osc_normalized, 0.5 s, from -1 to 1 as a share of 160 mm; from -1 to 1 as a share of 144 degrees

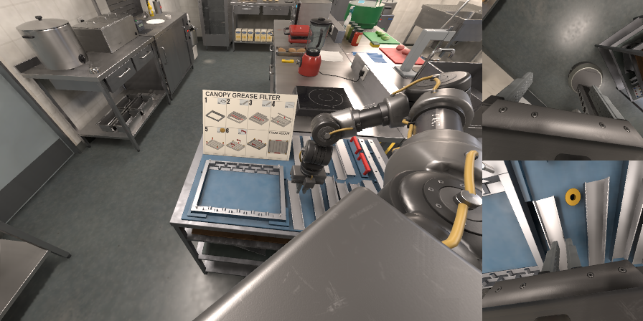R 317 -473 69, 0 0 -100, -63 -78 0, 14. L 418 475 326, 0 0 -100, 0 -100 0, 110. Base. Head -35 48. Camera 115 -45 698, 55 -38 -74, -57 -82 0

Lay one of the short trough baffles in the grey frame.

[-0.004, -0.020, -0.049, 0.000, 0.001, -0.001, 0.74, 0.000, 0.000, 0.000, 0.000, 0.000, 0.000, -1.00, 0.000, 0.000, 0.000, 0.000, 0.000]
